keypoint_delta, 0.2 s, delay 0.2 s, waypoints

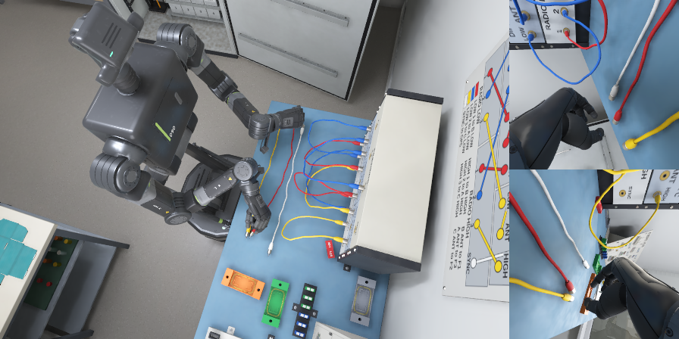R -135 1091 174, -44 64 -63, 82 0 -57, 10, tips 15 29 124, 15 65 125, 7 43 74, -10 41 66, -22 39 60. L 32 1093 620, 15 64 75, -98 0 19, 10, tips 15 -29 124, 15 -65 125, 6 -44 74, -10 -40 66, -21 -39 60. Base. Camera 1150, -11 93 34, 99 12 0

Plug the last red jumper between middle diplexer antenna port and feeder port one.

R499500501505500496498500501t499500500i500500500m500500499r500500500l500500500 L500529498504500500495500501t500500500i500500500m500500500r500500499l500500500 B500500500
